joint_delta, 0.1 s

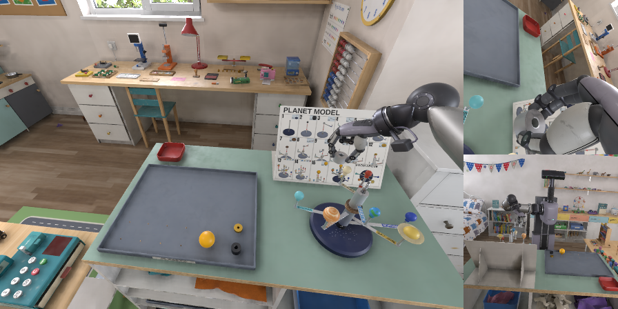R joints 119 79 81 87 -68 -77 -28, 488 -348 1091, -1 0 -100, 79 61 -1, 22, tips 13 21 104, 20 56 105, 4 56 105, -8 34 49. Torso joints 758. Base. Head -8 41. Camera 134 -14 1440, 75 -10 -65, -14 -99 0

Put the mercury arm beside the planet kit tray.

R433414497482519578485485t502522492i498488497m500488495r500501499 T498 B500500500
